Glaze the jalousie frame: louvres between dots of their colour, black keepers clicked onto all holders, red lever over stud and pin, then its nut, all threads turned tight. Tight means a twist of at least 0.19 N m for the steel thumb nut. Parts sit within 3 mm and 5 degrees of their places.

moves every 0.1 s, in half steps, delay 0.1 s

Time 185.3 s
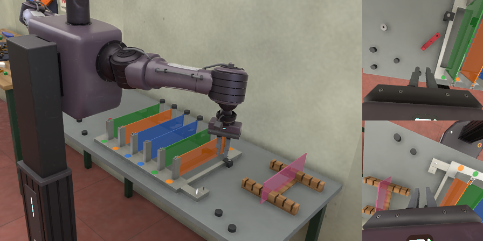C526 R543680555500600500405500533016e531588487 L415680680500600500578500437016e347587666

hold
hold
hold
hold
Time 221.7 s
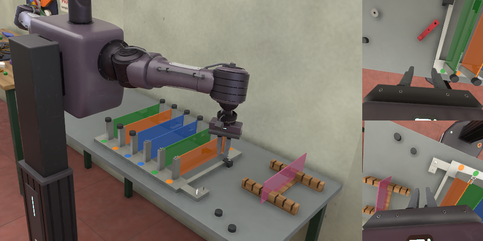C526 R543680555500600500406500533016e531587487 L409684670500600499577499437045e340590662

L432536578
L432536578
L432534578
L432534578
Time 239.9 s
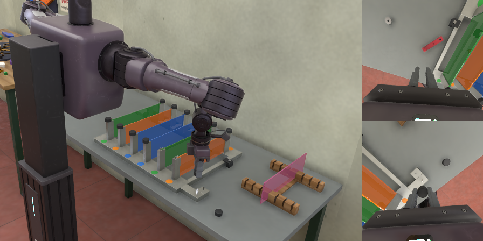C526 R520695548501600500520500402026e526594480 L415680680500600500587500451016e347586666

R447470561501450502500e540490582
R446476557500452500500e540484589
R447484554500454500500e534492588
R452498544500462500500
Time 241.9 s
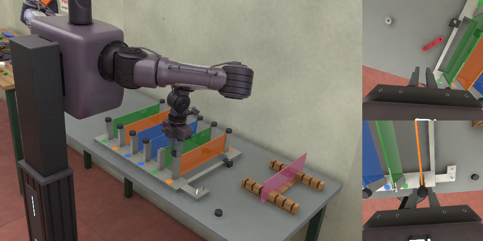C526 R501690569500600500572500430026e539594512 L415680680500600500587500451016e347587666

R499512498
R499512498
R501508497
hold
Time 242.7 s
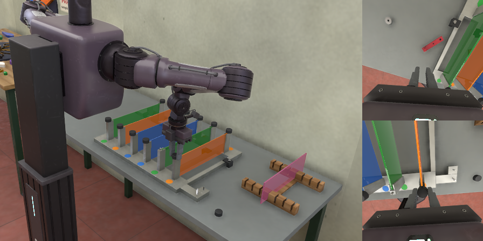C526 R501693569500600500572500430026e539595513 L415680680500600500587500451016e347587666

hold
hold
R501496497
R501482497
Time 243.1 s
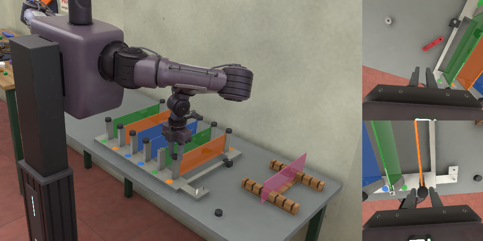C526 R501694569500600500572500430035e539596513 L415680680500600500587500451016e347587666

R499470498
R498478497
R498492497
hold
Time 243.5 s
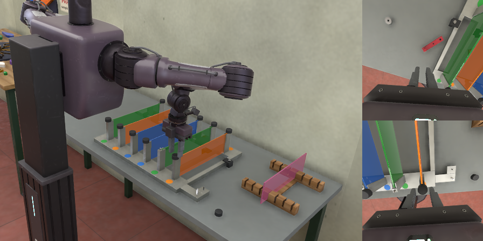C526 R501689569500600500572500430035e539594512 L415680680500600500587500451016e347587666

R502500499500500500481
R501500497
hold
hold
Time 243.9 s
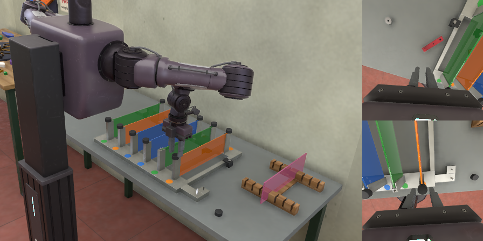C526 R501689569500600500572500430035e539594512 L415680680500600500587500451016e347587666

hold
hold
R499500498
R499510498
R499520498
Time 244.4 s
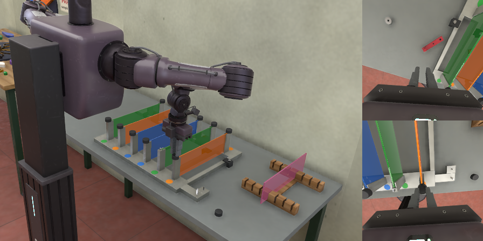C526 R501689569500600500572500430016e539594512 L415680680500600500587500451016e347587666

R499522498
R501528497
R501530497
hold
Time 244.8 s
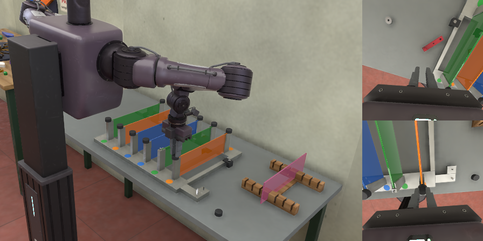C526 R501690569501600500572500430016e539595512 L414680680500600500587500451016e347586666

R501518497
R501506497
R501504497
hold
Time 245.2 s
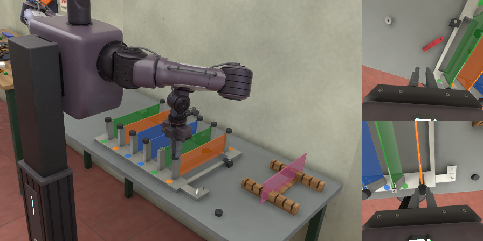C526 R501690569500600500572500430016e539595512 L415680680500600500587500451016e347587666

hold
hold
R502484496
R508464490502500499529e498476482
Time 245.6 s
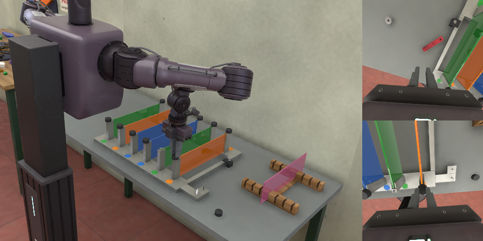C526 R501690569500600500572500430016e539595512 L415680680500600500587500451016e347587666

R523456470
R541462449
R557478431
R570496420
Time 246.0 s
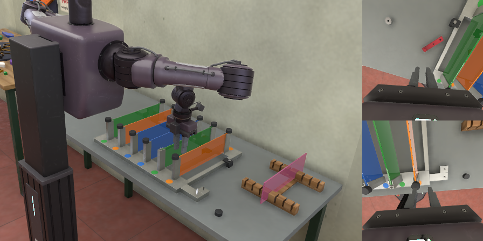C526 R506682563500600500571500430035e536591500 L415680681500600500587500451016e347587666

R571516419
R569532423
R565548428
R560558432
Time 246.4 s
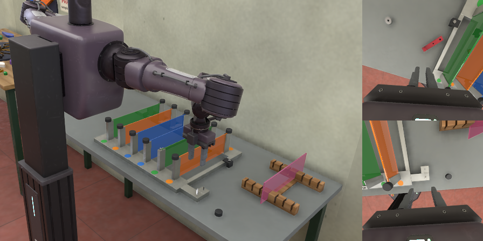C526 R522685546500600501571500430045e524593476 L415679680500600500587500451016e347586666

R559564433499498498500
R558564435
R549562444
R540558455
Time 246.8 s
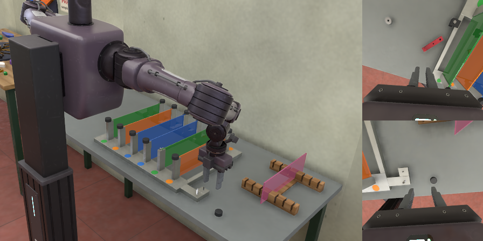C526 R535699531500600500572500431045e517594469 L415680680500600500587500451016e347586666

R523546473
R509532489
R501516497
hold
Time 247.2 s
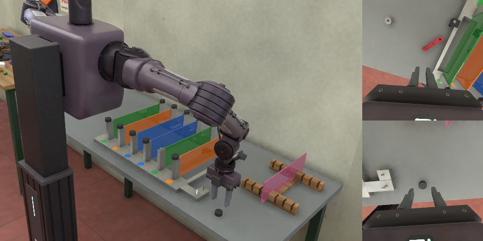C526 R541710525500600500572500431045e519594470 L415680680500600500587500451016e347586666

hold
hold
hold
hold
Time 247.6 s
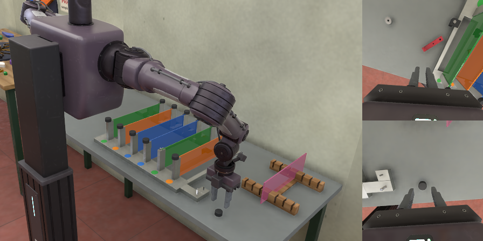C526 R541710525500600500572500431045e519594470 L415680680500600500587500451016e347586666

R497498499
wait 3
R497514499
R497528499
R496540498
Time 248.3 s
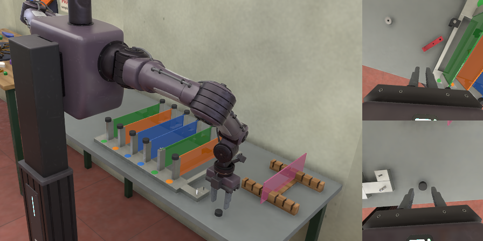C526 R541712525500600500572500431045e519594471 L415680680500600500587500451016e347586666

R498546497500500500460
R499536498500500500460
R497520499500500500460
hold
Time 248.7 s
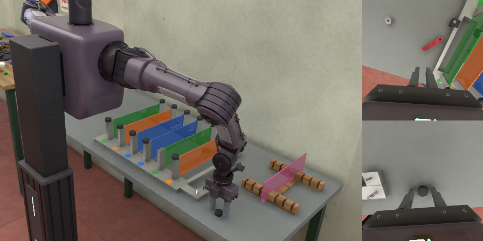C526 R541721524500600500572500431045e524596476 L415680680500600500587500451016e347586666

R499500498
R499498498500500500468
hold
hold
R494484509
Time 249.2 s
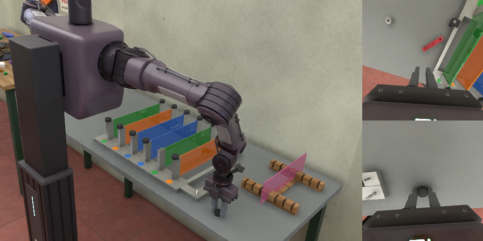C526 R541721524500600500572500431026e524596477 L415680680500600500587500451016e347586666

R484466520
R469448537
R459436554
R453434562500500500500
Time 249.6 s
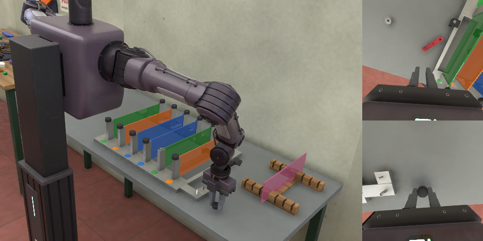C526 R537715529500600500572500431026e523595475 L415680680500600500587500451016e347586666

R449436567
R448438570
R448440570
R447444569
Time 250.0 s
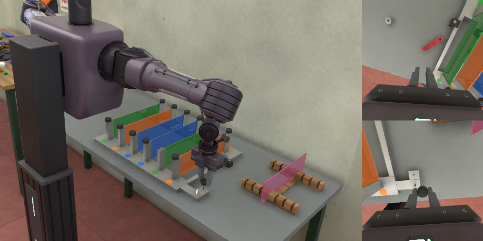C526 R527701544500600500572500431026e526595479 L415680680500600500587500451016e347586666

R444448568e540492572
R440456568e542488585
R434466567
R429478566
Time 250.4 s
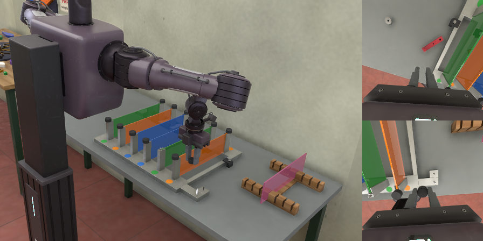C526 R515689560500600500572500431026e534594494 L415680680500600500587500451016e347586666

R424486567e525488622
R423498561e516486626
R425506554e502484623 Le504500502
R435512543e495494604
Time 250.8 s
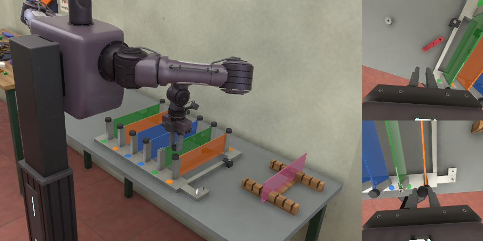C526 R499686575501600500572499431026e540592520 L415680680500600500587500451016e347587666

R447514532e492506579
R464512521e493512550
R481506510e494506528
R492502503
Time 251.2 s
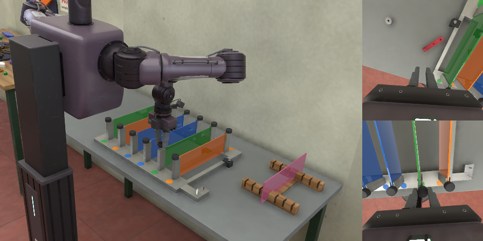C526 R487689583500600499572499431026e538592538 L415680681500600500587500451016e347587666

hold
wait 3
R501500497
R502500496
hold
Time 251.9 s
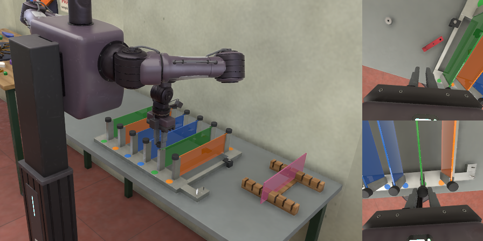C526 R486689584500600500572500431026e538592540 L415680680500600500587500451016e347587666

R502500496
hold
hold
hold
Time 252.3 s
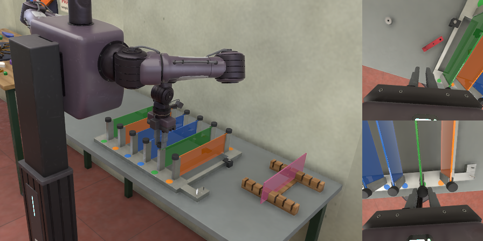C526 R486690583500600500572500431026e538592539 L415680680500600500587500451016e347587666

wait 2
R499504498
R499510498
R498514497 L501498497
R498514497
hold
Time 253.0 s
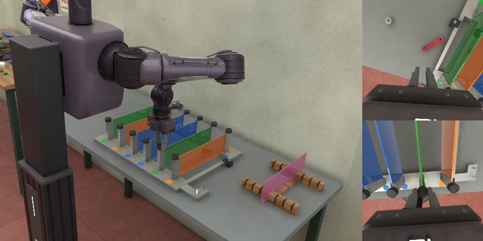C526 R486692583500600500572500431026e538594540 L415680680500600500587500451016e347587666

hold
hold
R501502497
R501504497500500500510
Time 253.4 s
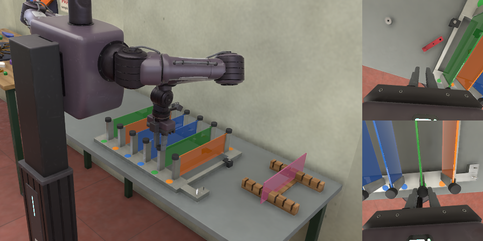C526 R486693583500600500572500431026e538594540 L415680680500600500587500451016e347587666

R501502497500500500509
hold
hold
hold
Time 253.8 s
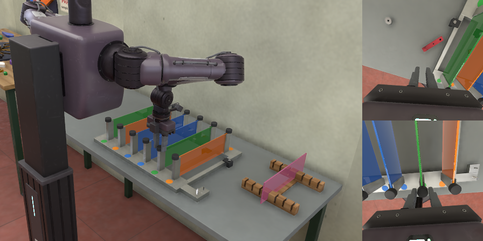C526 R486693583500600500572500431035e538595540 L415680680500600500587500451016e347587666

hold
R501498497
R499484498
R499472498
R499478498
